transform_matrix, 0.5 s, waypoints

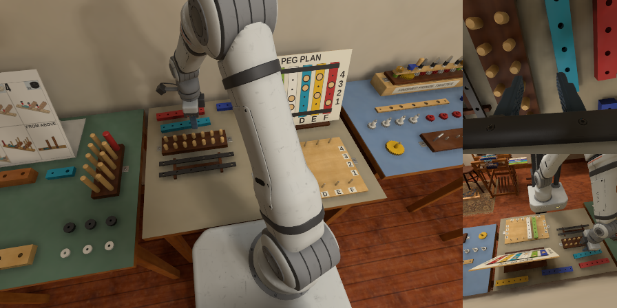R 564 179 59, 0 1 -100, 100 -8 0, 42. Base. Camera -6 138 675, 55 -9 -83, -16 -99 0
matrix: 0.085 0.996 0.001 0.564 0.996 -0.085 0.006 0.179 0.006 0.001 -1.000 0.059; gripper: 0.042
base: 0.000 0.000 0.000

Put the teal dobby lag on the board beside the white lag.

matrix: -0.051 0.999 0.004 0.599 0.999 0.051 0.006 0.225 0.006 0.004 -1.000 0.060
